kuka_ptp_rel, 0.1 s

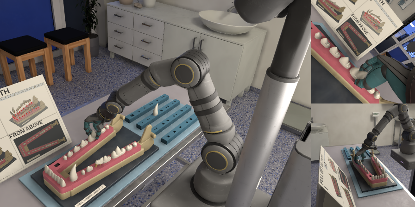R joints -8 24 3 111 -20 8 22, 539 93 897, 0 0 -100, 99 12 0, 19, tips 12 23 104, 20 54 105, 6 54 105. Torso joints 536. Base. Camera -155 629 1608, 51 -67 -54, -77 -63 7

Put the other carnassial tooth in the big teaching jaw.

GRIP(21.4)
SET_thumb({thumb_x -0.1, thumb_y -1.9, thumb_z 0.1})
SET_index({index_x 0.3, index_y 1.5, index_z -0.1})
SET_middle({middle_x 0.1, middle_y 1.4, middle_z 0.0})
